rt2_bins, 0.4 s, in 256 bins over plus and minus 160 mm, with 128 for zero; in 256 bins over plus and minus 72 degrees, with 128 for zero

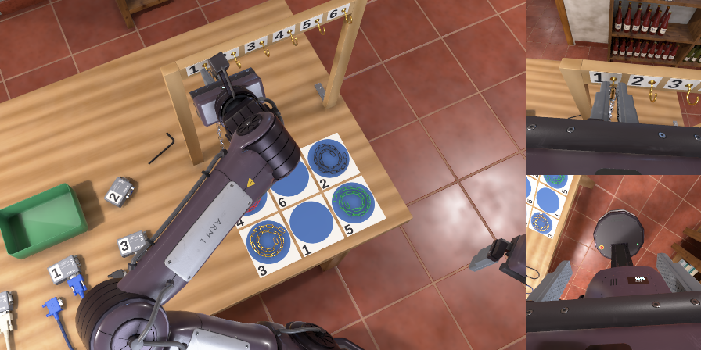R 306 33 1366, 0 0 -100, 0 -100 0, 110. L 408 605 1276, 47 71 -53, 83 -55 0, 9. Camera 43 288 2063, 30 17 -94, 51 -86 1

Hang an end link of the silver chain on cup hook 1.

0 128 128 128 128 128 128 0 128 129 121 131 126 128 238
